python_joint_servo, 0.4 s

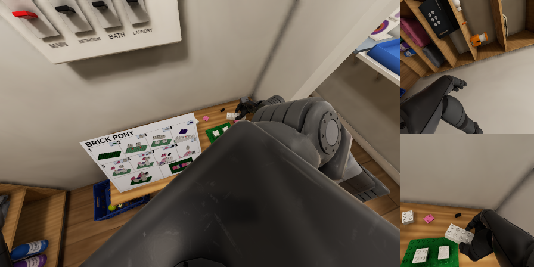R joints -52 25 42 127 40 -53 45, 202 -475 858, 21 27 -94, 66 -75 -7, 15, tips 15 25 124, 15 66 125, 7 45 63, -10 43 56, -22 42 51. L joints 11 37 -9 123 -16 -62 163, 533 356 1128, 97 -21 14, -25 -88 40, 96, tips 15 12 123, 21 -106 124, 4 -106 125, -13 -107 122, -28 -104 102. Torso joints 364. Base. Head -44 62. Camera 36 -45 1437, 34 -33 -88, -69 -72 0
right.servo_j([-0.906, 0.445, 0.737, 2.214, 0.690, -0.931, 0.791])
right.gripper.move(0.015)
right.move_thumb(0.015, 0.025, 0.124)
right.move_index(0.015, 0.066, 0.125)
right.move_middle(0.007, 0.045, 0.063)
right.move_ring(-0.010, 0.043, 0.056)
right.move_little(-0.022, 0.042, 0.051)
left.servo_j([0.194, 0.645, -0.149, 2.138, -0.274, -1.078, 2.850])
left.gripper.move(0.096)
left.move_thumb(0.015, 0.012, 0.123)
left.move_index(0.021, -0.106, 0.124)
left.move_middle(0.004, -0.106, 0.125)
left.move_ring(-0.013, -0.107, 0.122)
left.move_little(-0.028, -0.104, 0.102)
torso.move(0.364)
base.move(0.000, 0.000, 0.000)
head.move(-0.768, 1.081)

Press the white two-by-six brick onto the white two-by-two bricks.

right.servo_j([-0.952, 0.561, 0.501, 2.136, 0.841, -0.636, 0.448])
right.gripper.move(0.000)
right.move_thumb(0.017, 0.048, 0.116)
right.move_index(0.018, 0.044, 0.117)
right.move_little(-0.021, 0.041, 0.051)
left.servo_j([0.194, 0.645, -0.150, 2.137, -0.274, -1.078, 2.850])
head.move(-0.766, 1.080)
